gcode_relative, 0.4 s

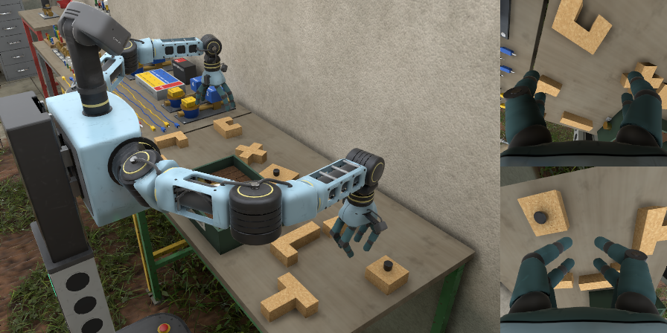R 473 -456 916, -1 0 -100, -99 15 1, 30, tips 19 -23 131, 19 23 131, -19 23 131, -19 -22 131. L 566 384 960, -1 -1 -100, 46 -89 0, 112, tips 19 69 129, 19 -69 129, -19 -69 130, -19 69 129. Base. Camera -166 -1022 1660, 45 72 -53, 84 -55 -3

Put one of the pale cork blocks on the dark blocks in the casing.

T1 G91 G1 X30.0 Y-29.4 Z-10.9 A0.4 B-0.1 C-43.7 S30.1
T2 G91 G1 X-0.4 Y0.3 Z-0.2
